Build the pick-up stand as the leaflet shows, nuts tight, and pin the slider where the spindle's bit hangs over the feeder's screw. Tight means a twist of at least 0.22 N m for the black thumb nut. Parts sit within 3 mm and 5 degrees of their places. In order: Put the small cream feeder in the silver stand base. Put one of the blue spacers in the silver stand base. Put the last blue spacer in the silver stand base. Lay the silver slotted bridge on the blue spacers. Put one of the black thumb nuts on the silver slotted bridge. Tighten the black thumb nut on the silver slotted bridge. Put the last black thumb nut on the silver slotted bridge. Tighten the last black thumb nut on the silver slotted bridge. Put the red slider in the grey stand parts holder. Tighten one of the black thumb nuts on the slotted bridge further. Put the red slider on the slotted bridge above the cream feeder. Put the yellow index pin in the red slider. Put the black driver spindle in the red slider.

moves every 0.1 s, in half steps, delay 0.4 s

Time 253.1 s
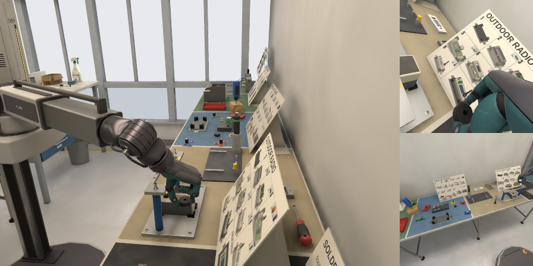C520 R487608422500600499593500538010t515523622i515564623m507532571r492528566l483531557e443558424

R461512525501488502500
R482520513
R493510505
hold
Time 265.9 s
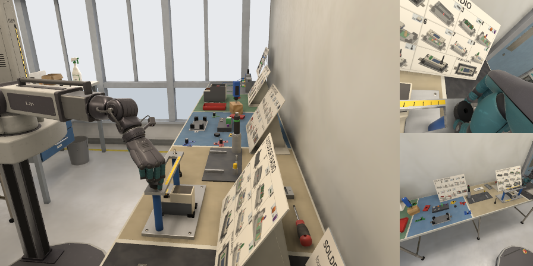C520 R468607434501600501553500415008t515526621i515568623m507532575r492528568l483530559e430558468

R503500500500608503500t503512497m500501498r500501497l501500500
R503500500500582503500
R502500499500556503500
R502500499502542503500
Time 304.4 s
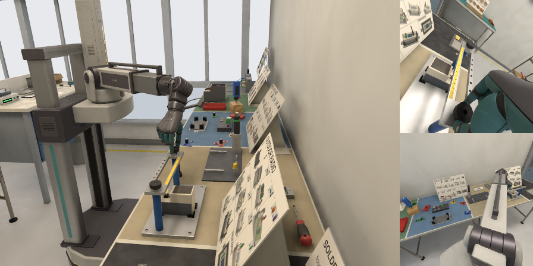C520 R476607496501600500436501423009t515525622i515566623m507532570r492528564l483531556e471557539

R503500500501562502500t500503499i500496499r500500499
R503500500501514502500t500499500i500501500r500500501
R503502500503456500500r499500500
R503502500501412502500t501499500r500500499
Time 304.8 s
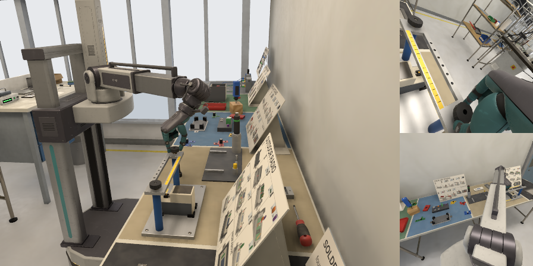C520 R476607496501600499402501479010t515525622i515567623m507532570r492528564l483531556e485557524

R504500502500392500500t500499500i500501500r500500499
R504498502500386500500t500497500i500503500m500500501r501500500l500500501
R504498502499386498500t500494500i501506500m500500503r500500503l500500502
R503498500499386498500t500495500i500507500m500502511r499501506l499500508
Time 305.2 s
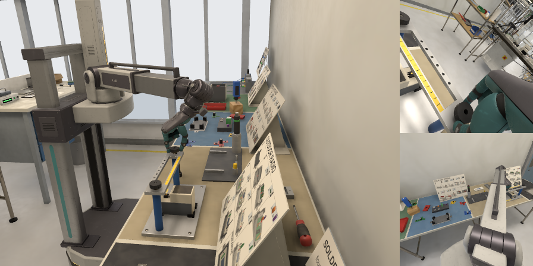C520 R476607496500600501414500449012t515523622i515569623m507532570r492528565l483531556e482558528

R503498500499386498500t500497500i500504500m500502508r499500506l499500510
R501500502499386498500r499502508l499500505
R501500502498386497500m500501503l500500505
R500498500499388496500m500501503r500502505l500501506
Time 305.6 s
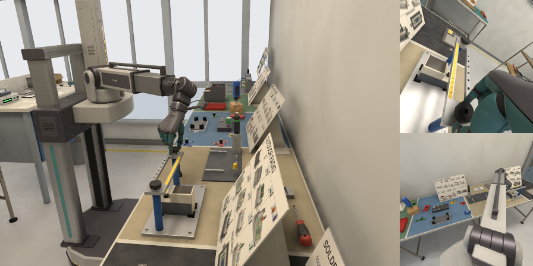C520 R477607496500600502468501405020t515518622i515575623m507532575r492528568l483531559e465557541

R502498499499386496500m500501503
R502498499500386497500m499501503
R502500499500388497500m499501503
R502498499500386497500t500501500i500499500m500501504
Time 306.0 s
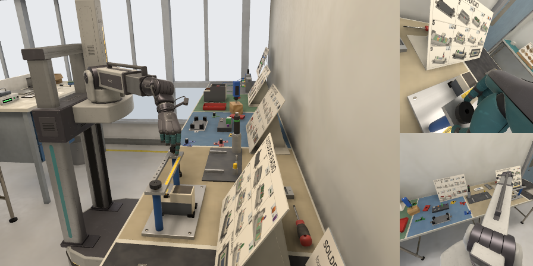C520 R477607497499600501548501412023t515517622i515577623m507534581r491530576l482531568e447557539

R502498499502386496500t500505500i500495500m500501503
R502498499503392498500t500508500i500492500
R502500499503432498500t500510500i500490500
R502500499502474499500t500510500i500491499
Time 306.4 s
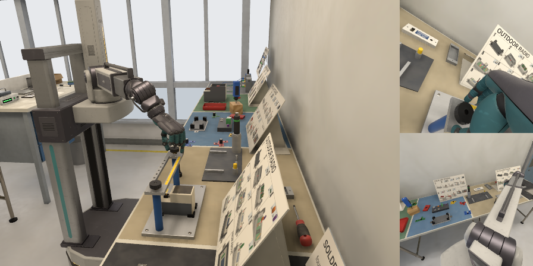C520 R477607497499600499597501475023t515518622i515576623m506535585r492531578l482532570e438557522

Rt500501500i500500499
Rt500505498i501496499m500499498r500500497l501500498
R503500500503508500500t501510496i502490498m500498496r500499496l501499496
R503500500501546502500t501511496i502489498m500498496r500499496l502499496
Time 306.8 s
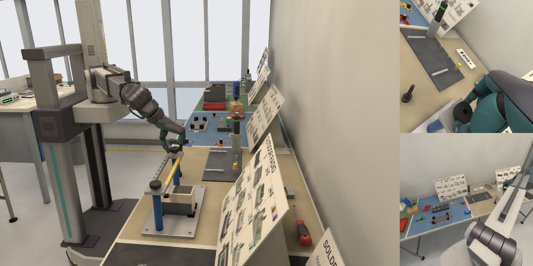C520 R477607496500600499597500525012t515525622i515568623m506536586r492531578l482532570e440558508

R503500500500586500500t501512496i501489498m500498496r500499496l502499496
R502500503498608501500t501512497m500498496r500499496l502500496
R501500502498614501500t502512497m500499496r500499496l501499496
R503500500497614500500m500499496r500499496l501499496
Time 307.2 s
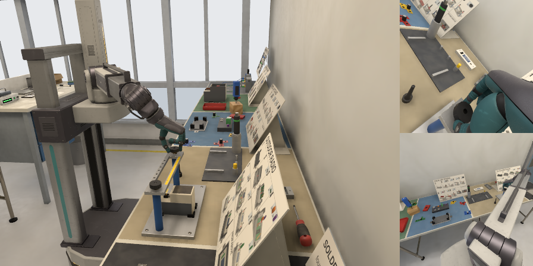C520 R477607496500600501599500512011t515525621i516567622m506535583r492530575l483531566e439558511

R503500500497614500500t503511497m501499496r500499496l500500497
R504500502498614501500m501499496r500499496l500500498
R504500502497614502500m500499496r500499496l500500498
R504500502497616502500t503511497m500499496r500500496l500501498
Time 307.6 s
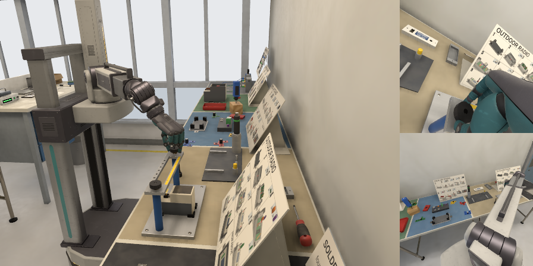C520 R477607496500600501571501430009t514526621i515567622m506533578r492529570l484530561e440558531

R503500500498616504500
R503500500500614503500m500500497r500500497
R503500500500616503500
R503500500500616503500
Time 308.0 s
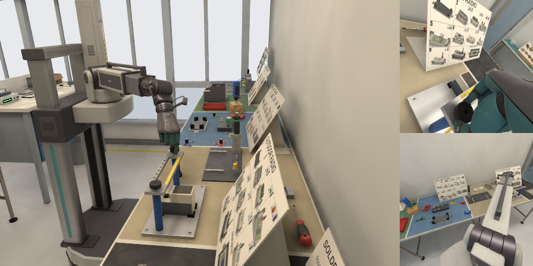C520 R477607496501600501507501400009t514526621i515568622m507532574r492528567l483530558e454558542

R504500502501614504500
R504500502502614503500
R503500500502606503500t502508498i501491498m500501499
R503498500502568503500t500502500i500497500m500500499r500500499
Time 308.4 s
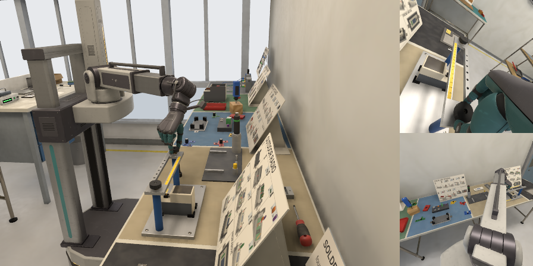C520 R477607496502600500431501427009t514526621i515568622m507532571r492528565l483531557e475558537

Rt500499500i500501500m500500501r500500501
Rt500499500m500500501r499500500
R503500500t500499500r500500499
R503500500500498500500t500499500i500501500r500500499
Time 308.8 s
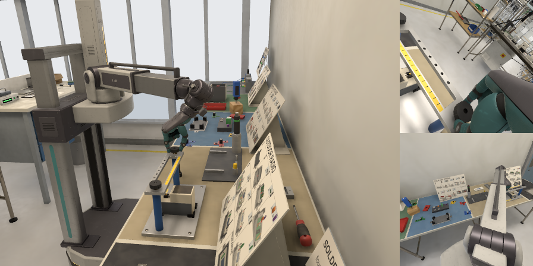C520 R477607496500600499401500487009t514526621i515569623m507532570r492528565l483531557e486558522

R503500500500490500500t500497500i500502500
R503500500500452500500t500496500i500504500
R501500502500412500500i500503500
R500500503500392500500t501496500m500500505r500500503l500500505
R500498500499388498500i500502500m499502509r500500505
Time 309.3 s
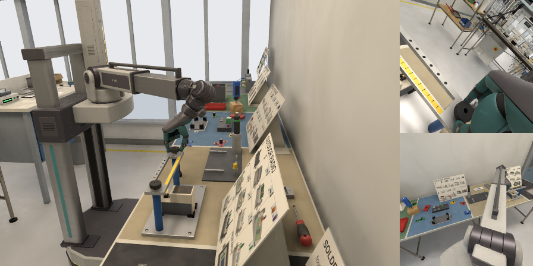C520 R477607496500600500401500488012t514524621i515571623m507532571r492528565l483531557e487558522

R502498499499386498500i500502500m499502509r499502508l499501509
R501498502499386498500i500502500m500501503l499501506
R501500502499386498500m500501505r499501503l500500503
R501500502498388497500m500501505r500501503l500501502
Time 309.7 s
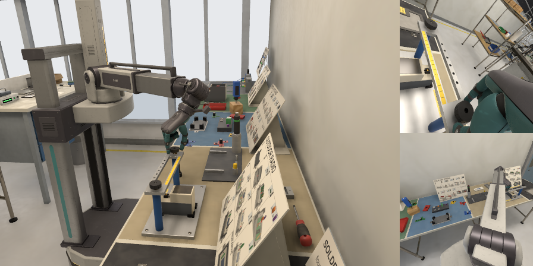C520 R477607496500600501426501432018t515520621i515574623m507532574r492528567l483531559e475558536

R501500502498388497500r500501503l500501502
R500500500499386498500m500501503l500501502
R500498500500386497500m500501502r500501502l500500504
R502498499500386497500m500501502
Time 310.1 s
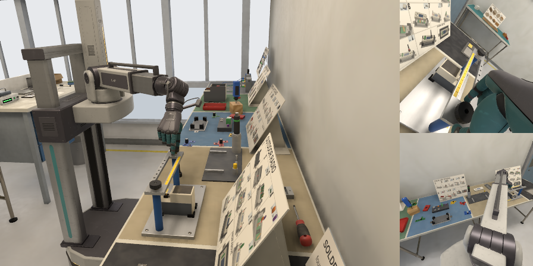C520 R477607496499600501499501400021t515519621i515577623m507534582r491530574l482531566e455558542

R502498499500386497500m500501501
R502500499502386496500t500501500i500499500
R502500499502386496500t500504500i500495500
R502500499503394498500t500508500i500492500
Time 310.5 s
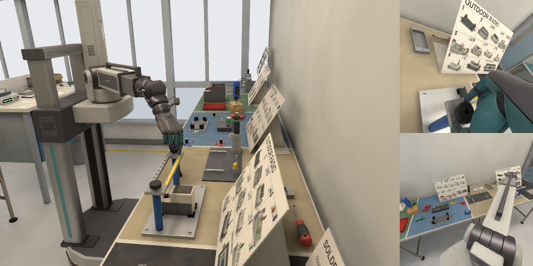C520 R477607497498600500572501431022t515519621i515577623m507535586r491531578l482532569e441557532

R502498499503432498500t500510501i500490500
R502498499502474499500t500510501i500491500
R501500502t500501499i500501500r500500499
Rt500505497i501496499m500499497r500499496l501500498
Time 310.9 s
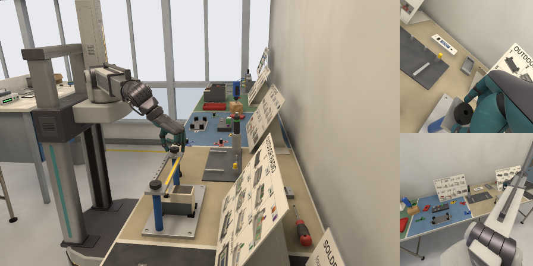C520 R477607496500600499600501505019t515521621i516574623m507536586r492531578l482532570e439558512

R503502500503506500500t501511496i502491498m500498496l502499496
R503500500503544500500t500511497m500498496r500499496
R503500500500588500500t501514497i501488498m500498496r500499496l502499496
R501500502498610501500m500498496r500499496l501499496
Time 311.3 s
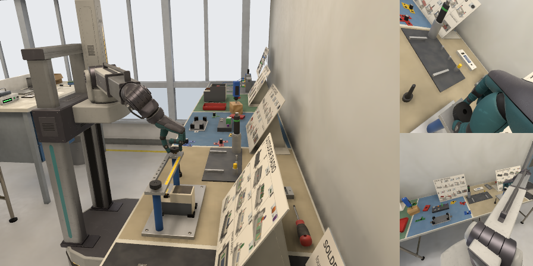C520 R477607496500600499597500525012t516524622i515568623m507536586r492531578l482532570e440558508

R501500502498614501500m500499496r500499496l501499496
R503500500498614501500m500499496r500499496l501499496
R503500500497614500500t503512496m500499496r500499496l501500497
R503500500496614501500m500499496r500499496
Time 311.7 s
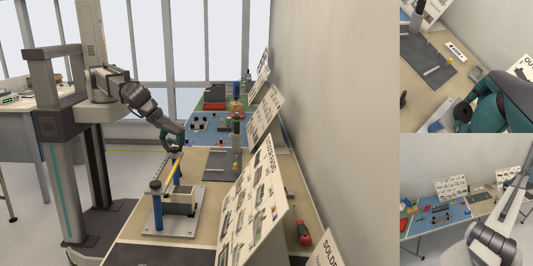C520 R477607496500600501599500484010t514526622i516567623m507533581r492530574l483531565e438558521

R504500502497614502500m500499496r500499496l500501498
R504500502498614504500
R503500500500616503500t503511497m500500497r500500496l500501499
R503500500498616501500
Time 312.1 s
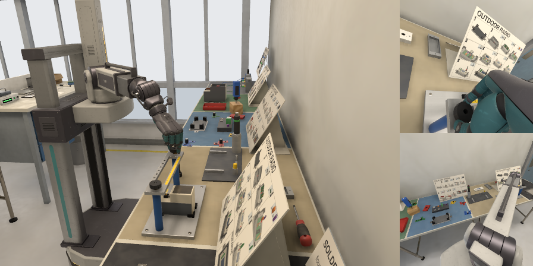C520 R477607496501600501547501412008t515526621i515568623m507532575r492529569l484530560e446558539

R503500500498616504500
R503500500501614504500m500501498r500500497
R503500500501614504500
R503500500501614502500
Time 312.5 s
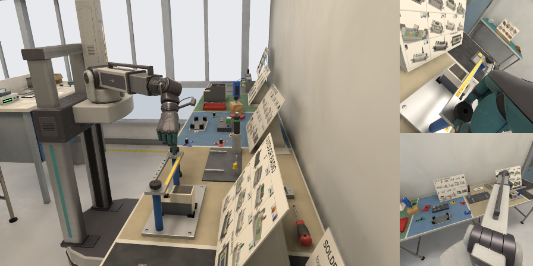C520 R477607496502600501467501406008t515526621i515568623m507532572r492528566l483531557e465558541

R503500500501606502500t502509498i501490498l501500500
R503500500502568503500t500503499i500497499r500500499l501500500
R503500500502526503500t500499500i500501500m500500501r500500501l500500501
Rl500500501
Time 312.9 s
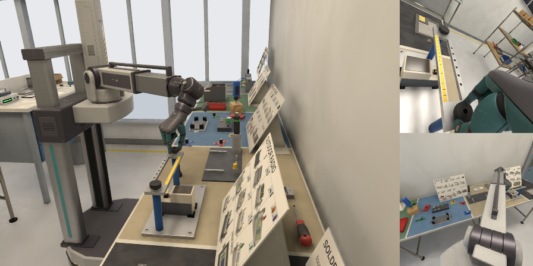C520 R477607496501600499413500451009t515526621i515568623m507532570r492528564l483531557e482558529

hold
R503500500500498500500t500499500i500501500r500500499
R503500500500490500500t500497500i500502500r500500499
R503500500500452500500t500493500i500507500m500500504r500500503l500500503
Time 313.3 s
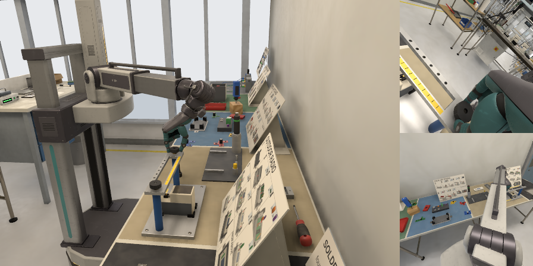C520 R477607496500600500401500489011t515525621i515570623m507533571r493528565l483531557e487558521

R503500500500412500500m500501508r499501506l500500505
R501498502500392500500m500501506l499501509
R498498501500388500500m499503510r499503506
R500500500499386498500r499502505
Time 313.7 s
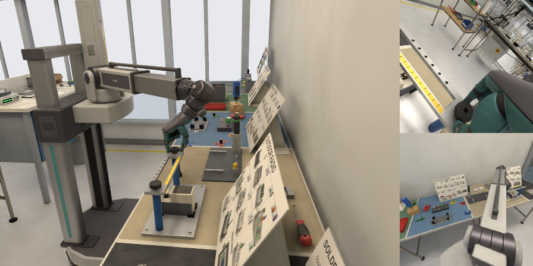C520 R477607496500600500406500467018t515521621i515575623m507532573r493528567l483531559e485558524

R501500502499386498500m500502507r500501503
R501498502499386498500r500501503l500501502
R501498502499386498500m500501502l500501502
R501500502498386497500r500500502l500501504
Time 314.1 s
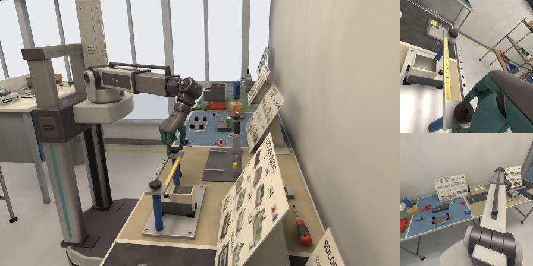C520 R477607496500600501459501409023t515518621i515578623m506535584r491531575l482532566e470558539

R500500500499386496500
R500498500500388497500l500500501
R502498499500388497500l501500501
R502500499500386497500
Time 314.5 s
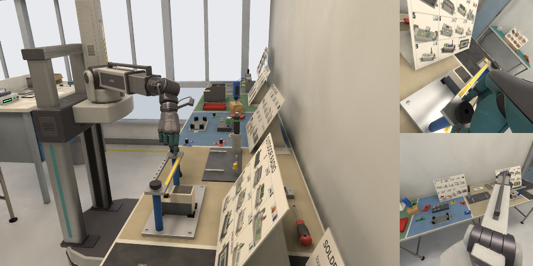C520 R477607497499600501530501405024t515518621i515578623m506536586r491532577l482533569e451558541

R502500499502386496500i499498500
R502498499502386496500t500504501i499495500
R502498499503394498500t500508501i500492500
R502498499503432498500t500510500i500490499
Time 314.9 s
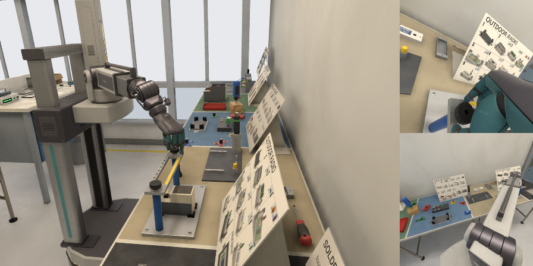C520 R477607497498600499594501465024t515518621i515578623m506536587r492531578l482532570e439558527

R502500499502474499500t500511500i500493500
Rt500498500i500496500
Rt500503499i501498500
R503500500503508500500t500508497i501493499m500499497r500499497l501499498
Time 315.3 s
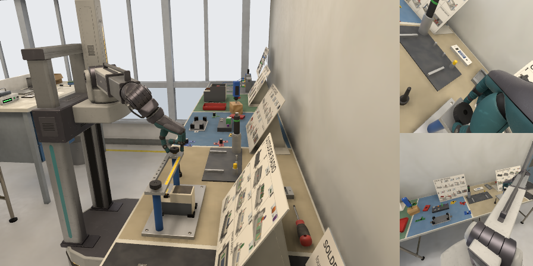C520 R477607496500600499597500523014t515524622i515569623m506536587r492531578l482532570e440558509

R503500500501546502500t501515496i502489498m500498496r500499496l501499496
R503500500500586500500t501514496i502488498m500498496r500499496l502499496
R501500502498608501500t502516495i502487497m500498496r500499496l502499496
R501500502498614501500i501487497m500498496r500499496l501499496
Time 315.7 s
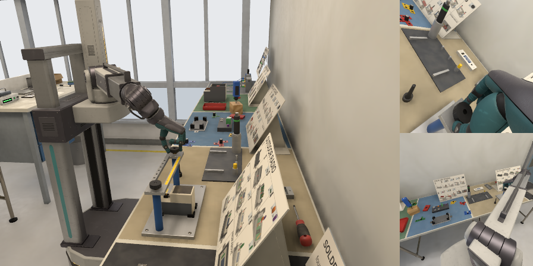C520 R477607496500600500597500523012t515524622i515567623m506536586r492531578l482532570e440558508

R504500502497616500500t503515496m500499496r500499496l501499496
R504500502497616500500t504514496m500499496r500499496l501499496
R504500502498614501500m501499496r500499496l501500497
R504500502497612502500m501499496r500499496
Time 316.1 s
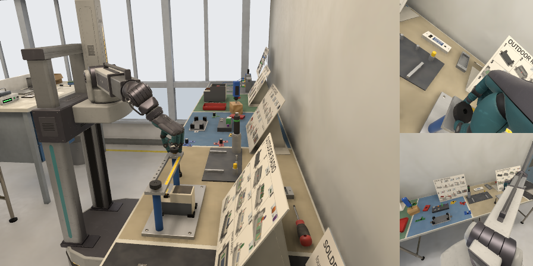C520 R477607496499600501589501455009t514526622i516567623m506533581r492530573l484531564e438558526

R504500502497614502500m500499496r500499496l500501498
R503500500497614502500
R503500500500616503500m500500497r500500496l500501498
R503500500500612503500
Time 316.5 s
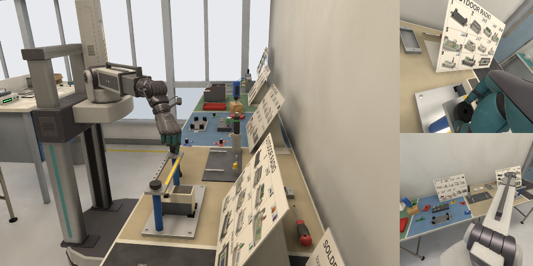C520 R477607496501600501528501404009t514526622i515567623m507532576r492528569l484530560e450558541

R504500502500586503500
R504500502500556503500t504514496m500500498r500501498
R503500500500542503500
R504500499501538502500
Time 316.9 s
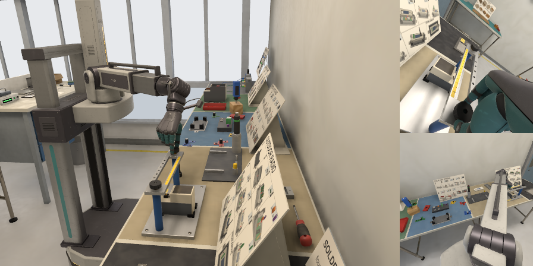C520 R477607496501600500449501414009t514526622i515567623m507532572r492528566l483531557e469558540

R504500499501538502500
R503500500501538502500
R503500500501538502500
R503500500501538502500
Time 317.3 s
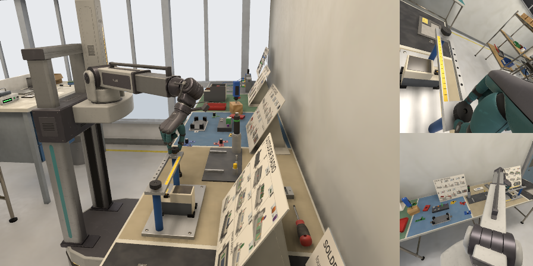C520 R477607496501600499422500437008t515527622i515568623m507532570r492529565l483531556e478558535

R503500500501538502500
R504500499502538499500
R503500500502540499500
R503500500500536500500t502510498i501489498
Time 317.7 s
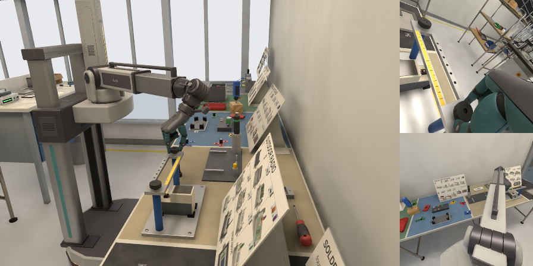C520 R477607496500600499408500460008t515527622i515568623m507532570r492529565l483531556e483558529

R503500500501520502500t501503499i501496499
R503500500501496502500t500499500i500501500r500499500
R503500500500452500500r500499500
R503500500500412500500t500499500r500500499
